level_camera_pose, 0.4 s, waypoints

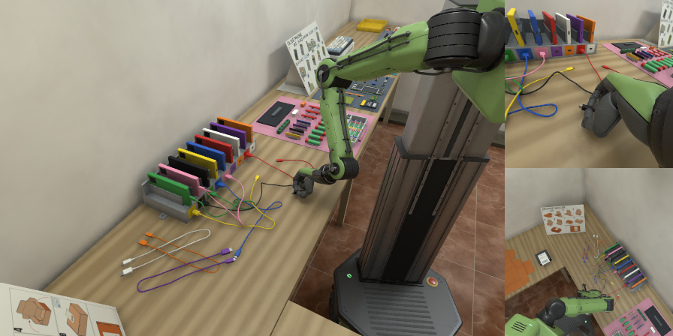R 135 778 817, -41 90 -12, -28 0 96, 0, tips 18 36 106, 19 54 108, 7 44 69, -10 40 61. Base. Camera 789, -2 63 78, 100 2 0
R534695454459590488472500596000t500500500i500500500m500500500r500500500 B500500500

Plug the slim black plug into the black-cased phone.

R530690453456588486470500595000t501509494i502491494m500500497r500501496
